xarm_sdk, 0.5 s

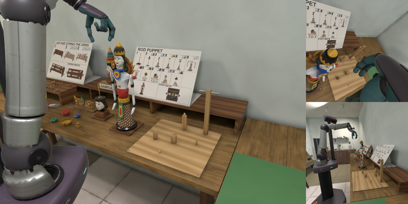R 146 454 475, 1 -1 -100, 97 26 1, 54, tips 15 12 124, 24 81 125, 6 81 125, -10 40 66, -22 39 59. Base. Camera 446 -421 592, -10 90 -42, 99 9 -4
arm.set_servo_cartesian([146.1, 453.8, 475.3, 179.3, 0.6, 104.9])
arm.set_gripper_position(475)
arm.move_thumb(14.9, 12.3, 124.3)
arm.move_index(24.0, 80.7, 125.0)
arm.move_middle(6.1, 81.2, 125.2)
arm.move_ring(-9.9, 39.9, 66.0)
arm.move_little(-21.6, 38.7, 59.5)
base.move(0.0, 0.0, 0.0)

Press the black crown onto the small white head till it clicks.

arm.set_servo_cartesian([144.0, 449.0, 474.7, 179.5, 0.8, 104.9])
arm.set_gripper_position(476)
arm.move_thumb(14.9, 11.8, 124.3)
arm.move_index(24.0, 80.9, 125.0)
arm.move_middle(6.1, 81.0, 125.1)
arm.move_ring(-9.9, 39.9, 65.6)
arm.move_little(-21.4, 38.6, 59.5)
